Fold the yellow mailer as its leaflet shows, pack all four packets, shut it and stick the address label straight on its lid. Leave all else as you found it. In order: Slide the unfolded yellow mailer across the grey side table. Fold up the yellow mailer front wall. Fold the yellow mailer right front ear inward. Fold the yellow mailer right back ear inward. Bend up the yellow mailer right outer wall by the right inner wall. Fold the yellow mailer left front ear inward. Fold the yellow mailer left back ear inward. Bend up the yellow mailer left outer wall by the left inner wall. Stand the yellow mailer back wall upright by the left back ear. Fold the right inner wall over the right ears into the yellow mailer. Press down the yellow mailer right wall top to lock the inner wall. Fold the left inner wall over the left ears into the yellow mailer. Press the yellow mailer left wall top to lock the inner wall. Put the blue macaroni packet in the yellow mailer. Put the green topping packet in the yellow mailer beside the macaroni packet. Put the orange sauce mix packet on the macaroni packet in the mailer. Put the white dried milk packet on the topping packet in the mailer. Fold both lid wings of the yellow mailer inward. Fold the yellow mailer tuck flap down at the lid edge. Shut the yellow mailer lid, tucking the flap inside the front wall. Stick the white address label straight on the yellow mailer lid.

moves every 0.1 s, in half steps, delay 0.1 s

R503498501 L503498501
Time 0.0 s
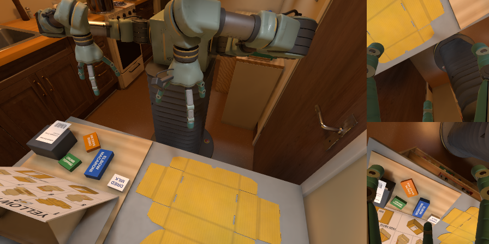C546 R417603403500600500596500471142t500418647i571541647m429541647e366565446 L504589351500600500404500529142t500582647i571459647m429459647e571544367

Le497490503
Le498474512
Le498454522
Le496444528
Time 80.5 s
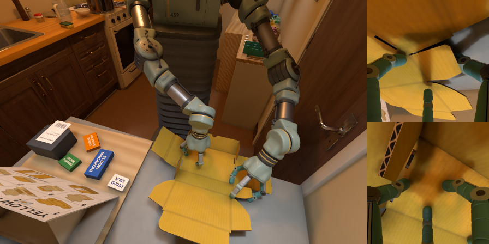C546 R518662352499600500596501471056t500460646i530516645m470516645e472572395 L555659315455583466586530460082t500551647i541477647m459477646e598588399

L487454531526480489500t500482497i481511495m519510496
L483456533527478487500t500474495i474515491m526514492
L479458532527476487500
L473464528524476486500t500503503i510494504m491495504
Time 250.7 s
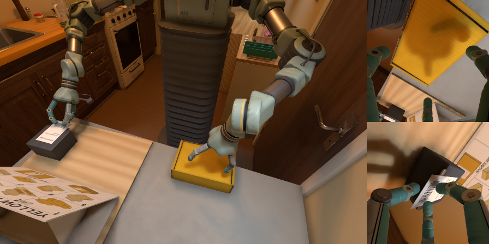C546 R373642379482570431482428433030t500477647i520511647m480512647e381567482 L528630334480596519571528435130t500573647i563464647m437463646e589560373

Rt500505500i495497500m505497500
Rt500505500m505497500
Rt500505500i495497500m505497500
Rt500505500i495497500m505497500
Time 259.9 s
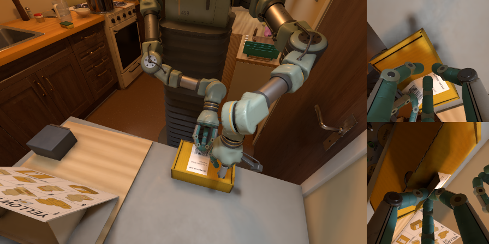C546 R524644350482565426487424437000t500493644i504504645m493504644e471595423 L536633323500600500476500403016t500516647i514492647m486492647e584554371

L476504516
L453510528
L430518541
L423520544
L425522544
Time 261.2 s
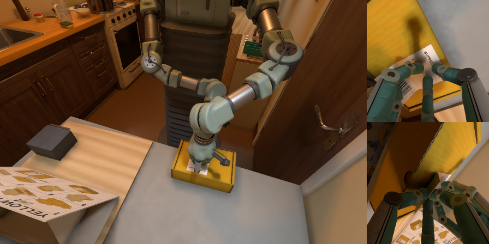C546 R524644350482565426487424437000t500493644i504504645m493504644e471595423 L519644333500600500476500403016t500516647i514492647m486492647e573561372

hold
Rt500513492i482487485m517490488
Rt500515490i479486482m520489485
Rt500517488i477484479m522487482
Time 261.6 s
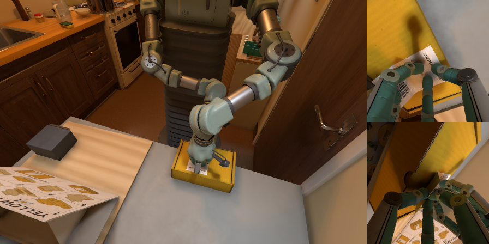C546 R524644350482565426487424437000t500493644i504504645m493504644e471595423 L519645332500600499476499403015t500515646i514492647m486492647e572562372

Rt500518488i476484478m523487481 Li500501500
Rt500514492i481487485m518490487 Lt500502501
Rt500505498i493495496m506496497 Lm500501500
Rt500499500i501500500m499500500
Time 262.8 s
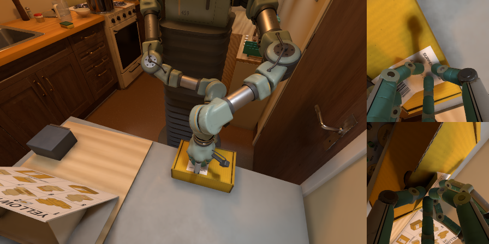C546 R524644350482565426487424437005t500487645i507506645m491505644e471595423 L519645332500600499476499403015t500515646i513492646m486494646e572562372

Rt500494502m496503502
R497496503t500492501i505502501m495503501
R501496513t500493501i504502500e499498498 Lm500499500
R504496524t500491501i505502500m495503500e497504503
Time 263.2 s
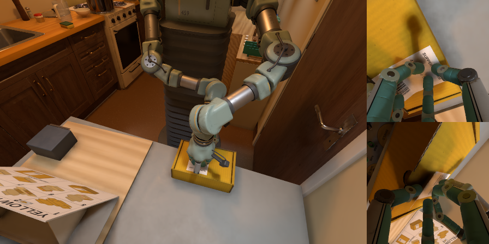C546 R524643350482564426487424437020t500481646i515509646m485509646e471595423 L518645332499600499476499403015t500515646i514493646m486493646e572562372

R508494540t500491501i504502500e497512510 Lm500499500
R511490554t500489501i504502500m495503500e497520519 Lt500505503i500499501
R514480566t500489501i503502500e495528526 Lt500507503i501500501m499500501
R508470572t500487501i504503500m496503500e491532530 L503504503t500506503
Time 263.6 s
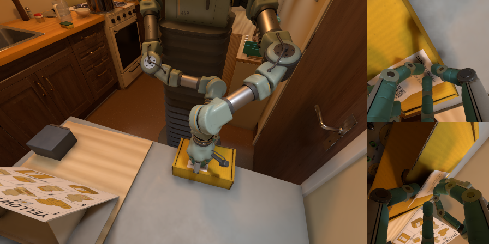C546 R524643353481564426487423437030t500477646i520512646m480511646e471596424 L518645332499600500476499403014t500514646i513492646m487491646e572562372

R483464570t500489501m497502501e470532532 L503496503t500501500
R456458566500500500500t500490500i505503501m495503501e447530530 L503486501t500497498i503501501
R423454555t500497499i504502500e421524530 L501476502i504501501m497501501
R402454545t500501499i506503500m494503500e406518528 L501470508t500498499i502500501m498501501
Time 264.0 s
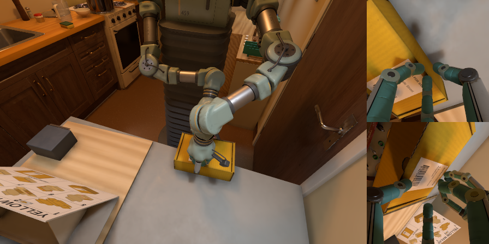C546 R522637364482565426487424437048t500461647i525515647m475515647e467601429 L519645333500600500476500403016t500517647i514493646m487491647e573562372

R389454539t500504500e397512529 L507472538i500499500m500501500
R383452537t500501500i506503500m495503500e394506531 L515484569
R383454537t500499500i504502500m496502500e393500533 L517500569
R390456537e399494533 L513514549i499500500
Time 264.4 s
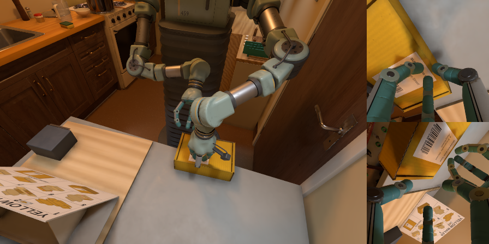C546 R508632369482564426487424437054t500464647i530517647m470517647e453604434 L519642336500600500476500403017t500516646i514492647m486492647e577560372

R418468527 L505524524
R449480517 L502526510
R477490507 L499510503
L501492502
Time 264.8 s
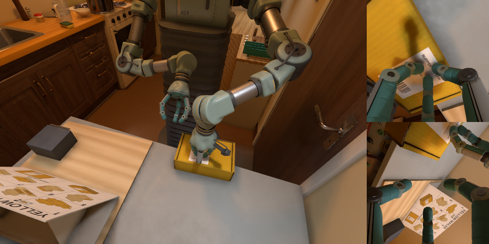C546 R494627373482564426487423437059t500462646i532519647m467519647e440603438 L521644342500600500476500403016t500516646i514492647m486492647e580562373

L501478502
L501470508
L508472536
L516482565
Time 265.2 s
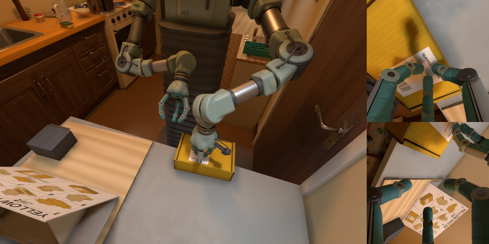C546 R493626373481564426487423437059t500462646i532519647m467519647e439603438 L521643342500600500476500403016t500516646i513492647m486492647e581561372

L516500565
L511514547
L505524522
L501528508
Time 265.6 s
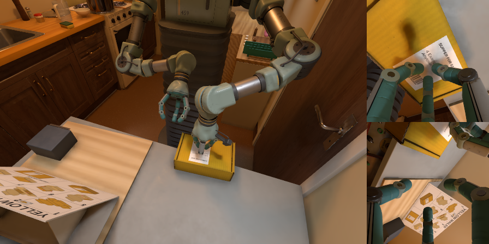C546 R493626373481564426487423437059t500462646i532519647m467519647e439603438 L523642350500600499476499403016t500516646i513492647m486493647e586561373

L499522503
hold
hold
L500504504
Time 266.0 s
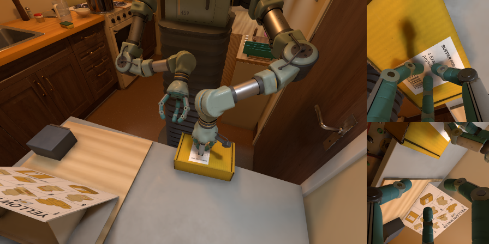C546 R493626373481564426487423437059t500462646i532519647m467519647e439603438 L523645350500600500476500403015t500515646i513492647m487492647e586563374

Lm500499500
Lt500501501
Li501500500
hold
Li501501500
Lm499500500
L500504504502502499500t500502501
R499498503
hold
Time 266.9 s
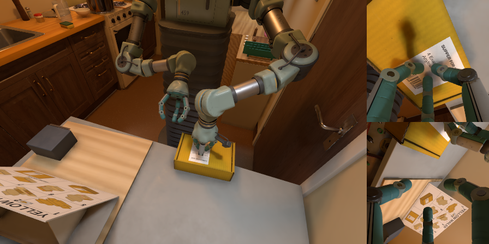C546 R493626373481564426487423437059t500462646i532519647m467519647e439603438 L523645350500600499476499403015t500515646i514492646m486492646e586563374

hold
Lt500503502
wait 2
L500492504t500504502
L500480504i500499500
L500468504
L499458503t500504500i502498500m498499500
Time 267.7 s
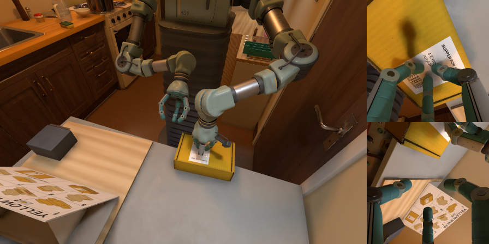C546 R493626373481564426487423437059t500462646i532519647m467519647e439603438 L523645350500600500475500403016t500516647i514493646m486492647e586562374

L500448504t500501499
L501440502t500501499i503498500m497498500
L506436500t500502499i504498500m496498500
L515436494t500503499
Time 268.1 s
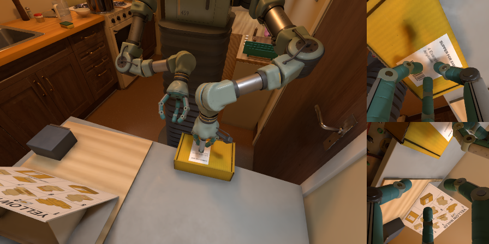C546 R493626373481564426487423437059t500462646i532519647m467519647e439603438 L523640350500600500475500403021t500519647i516491646m485491646e587558373

L529438486t500505500i505497500m495497500
L545442477i503498500
L560446471t500506500i505497500m495497500
L569450468t500504500
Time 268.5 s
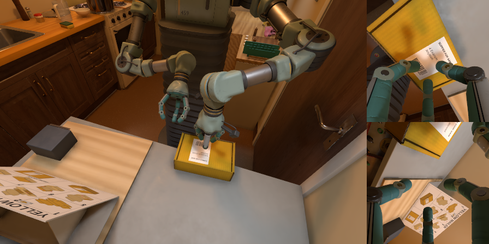C546 R493626373481564426487423437059t500462646i532519647m467519647e439603438 L526631349500600500475500403031t500523647i520489646m480489646e591552372

L574452465t500506500i506497500m495497500
L575452463t500503500i504498500
R499498503 L575452463t500506500i506497500m494497500
L575450463t500503500i503498500m497498500
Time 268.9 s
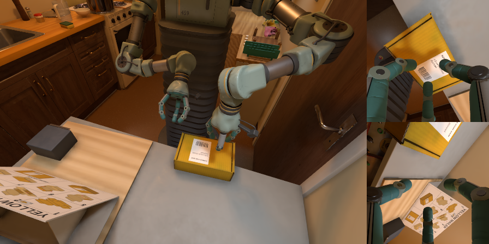C546 R493626373481564426487423437059t500462646i532519647m467519647e439603438 L537623343500600500475500403044t500530647i526485646m474485646e599547373

L575450463t500506500i505497500m494497500
L572454464
L552464474i503498500m497498500
L531478487
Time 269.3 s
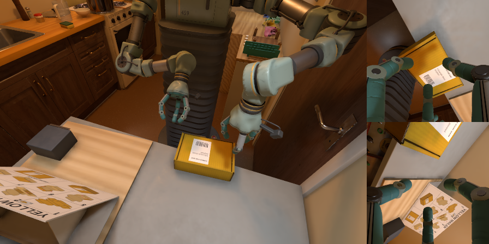C546 R493626373481564426487423437059t500462646i532519647m467519647e439603438 L549616337500600500475500403056t500536647i531482647m469482647e607542376

Lt500501500
hold
L499496503
hold
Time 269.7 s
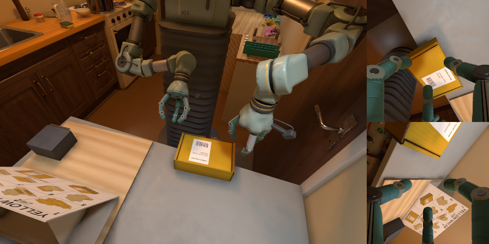C546 R493626373481564426487423437059t500462646i532519647m467519647e439603438 L553613335500600500475500403059t500538647i532481647m468481647e609540377

hold
hold
hold
L496498502
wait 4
R529512514514502497500
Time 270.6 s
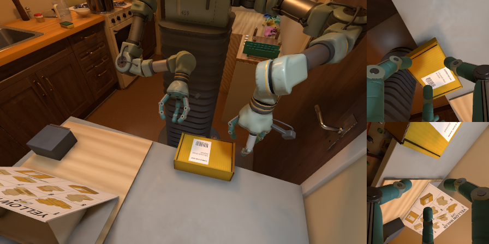C546 R493626373481564426487423437059t500462646i532519647m467519647e439603438 L553613335500600500475500403059t500538647i532481647m468481647e608541376

R560528525527504491500i499499500m501499500
R591542536539506489500t500501500i499500500m501500500e606536506
R596546539540508488500e612530504
R575534530531506492500e575508489
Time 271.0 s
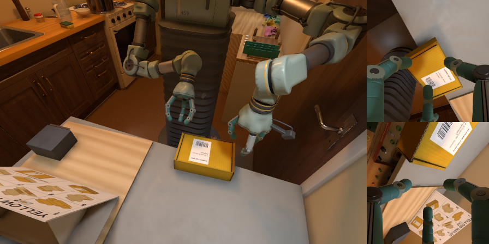C546 R500630376482572433484430430058t500462646i532518647m468518647e447607439 L553613335500600500475500403059t500538647i532481647m468481647e609541376

R544518519e530484468
R517506510e491462452
Re472450442
R512506508507502497500e488456449 L497496503
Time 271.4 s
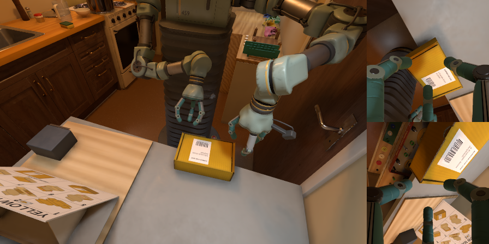C546 R510635380483581443480441422058t500463646i532519647m468519647e456607437 L553613335500600500475500403059t500538647i532481647m468481647e608541376

R541520516521504494500e523472462
R569534521530506490500e557488477
R584544522534506488500
R584546515529504490500
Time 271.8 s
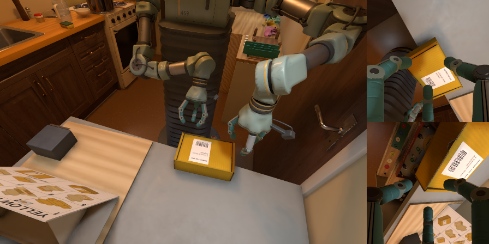C546 R513637381484585450478447418058t500463646i532519647m468519647e457602431 L553613335500600500475500403059t500538647i532481647m468481647e609541376

R577548508
R570546497
R563546489504500498500
R558546483
